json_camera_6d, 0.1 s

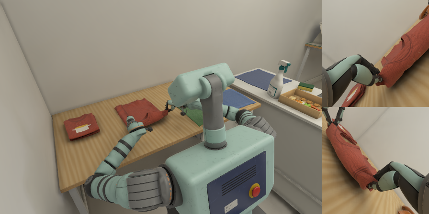R 41 23 1211, -36 61 71, -76 -63 15, 0, tips 13 33 105, 19 43 106, 3 37 105. L -174 107 1086, -19 45 87, 39 85 -36, 0, tips 12 -31 105, 18 -42 106, 3 -39 106. Base. Camera 1523, -4 -84 -55
{"right": {"position": [0.041, 0.023, 1.211], "rotation": [-0.535, 0.484, -0.693, -0.763, -0.629, 0.149], "gripper": 0.000, "thumb": [0.013, 0.033, 0.105], "index": [0.019, 0.043, 0.106], "middle": [0.003, 0.037, 0.105]}, "left": {"position": [-0.174, 0.107, 1.086], "rotation": [0.899, -0.274, 0.342, 0.394, 0.848, -0.355], "gripper": 0.000, "thumb": [0.012, -0.031, 0.105], "index": [0.018, -0.042, 0.106], "middle": [0.003, -0.039, 0.106]}, "base": [0.000, 0.000, 0.000]}

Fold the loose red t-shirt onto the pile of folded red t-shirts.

{"right": {"position": [0.051, 0.040, 1.204], "rotation": [-0.497, 0.492, -0.714, -0.796, -0.586, 0.150], "gripper": 0.000, "thumb": [0.018, 0.069, 0.084], "index": [0.014, 0.017, 0.092], "middle": [0.005, 0.026, 0.098]}, "left": {"position": [-0.164, 0.128, 1.080], "rotation": [0.899, -0.267, 0.347, 0.395, 0.836, -0.381], "gripper": 0.000, "thumb": [0.018, -0.067, 0.086], "index": [0.015, -0.017, 0.092], "middle": [0.005, -0.026, 0.098]}, "base": [0.000, 0.000, 0.000]}
